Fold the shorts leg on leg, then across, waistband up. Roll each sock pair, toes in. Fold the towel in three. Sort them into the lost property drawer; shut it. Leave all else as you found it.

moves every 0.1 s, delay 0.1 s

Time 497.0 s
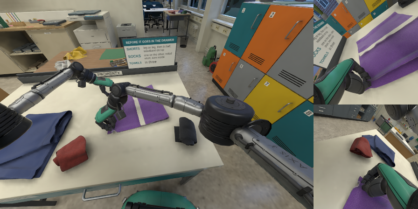C548 R444610311500600500405500468000t513540624i522552625m503552625r487547622l473549610e541555286 L427611368501600500411501455000t516465625i522450625m507450625r487453622l472451610e402555278 E506536

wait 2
R500501500 L499502500500500501500
R501497500 L500498500
R501491501 L501492500
R502486501 L502485501501500501500
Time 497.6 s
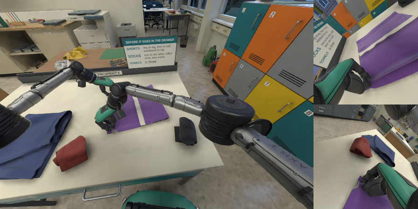C548 R444609311500600500405500468000t513540624i523552625m503552626r487547622l473549610e541554285 L427610368500600500411500455000t516465625i522450625m507450625r487453622l472451610e401555277 E506536

R504482502 L505481501
R507480502 L507480500501500501500
R509480503 L510480501501500501500
R512482505 L513482503502500501500
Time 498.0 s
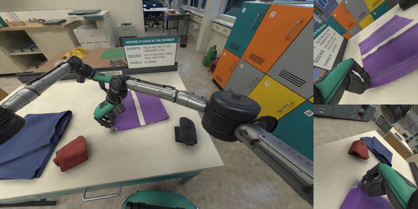C548 R446602312500600500405500468000t513540624i523552625m503552626r487547622l473549610e544551287 L429602369498600501411499455000t516465625i522450625m507450625r487453622l472451610e400552277 E506536

R515483507e513490504 L516483504
R517484507e515487504 L518484504501499500500
R518486506e516489504 L520486504501499500500
R519489506e516494503 L520489505501499501500
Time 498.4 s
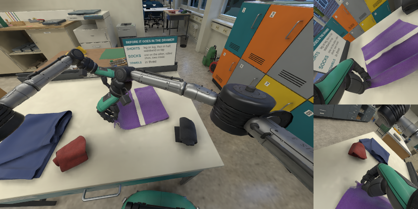C548 R452595314500600500405500469000t513540624i523552625m503552626r487547622l473549610e550547289 L435596370498600503411499454000t516465625i522450625m507450625r487453622l472451610e401551279 E506536

R520491506499500501500e517498501 L520491506501500502500
R520491508499501502500e519499500 L521491506501500502500
R521492507499501503500 L521491506501499502500
R522493506 L522494506
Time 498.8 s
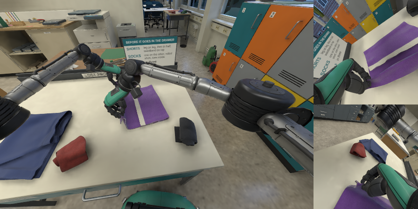C548 R460591318498600499405498469000t513540624i523552625m503552626r487547622l473549610e558547289 L444592373495600505411498454000t516465625i522450625m508450625r487453622l472451610e405549282 E506536

R522494507499500502500 L522494507501499501500
R522496507499500503500 L522496507501499502500
R522498507499501503500 L522498507
R521500506499501503500 L522500507501500502500
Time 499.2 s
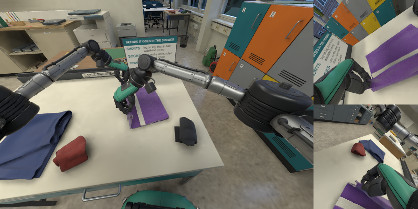C548 R469589321494600498405494470000t513540624i523552625m503552626r487547622l473549610e567548288 L453590376493600505412496453000t516465625i522450625m508450625r487453622l472451610e411548286 E506536

R521503507499501503500 L521502507500499503500
R521505507499501503500 L520504506500499503500
R520506506499501503500e515504496 L519505506500499503500e515496508
R517506505 L517506505
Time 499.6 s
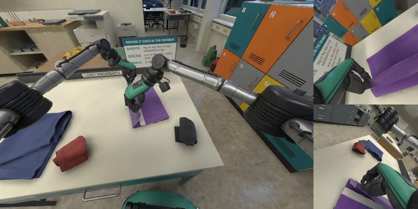C548 R478590324490599497405489471000t513540624i523552625m503552626r487547622l473549610e574551287 L461591379489599505413493452000t516465625i522451625m508450625r487453622l472451610e417547290 E506536

R512505504499500502500 L513505504500500502500
R508504502 L508505502
R505502501 L504502501
hold
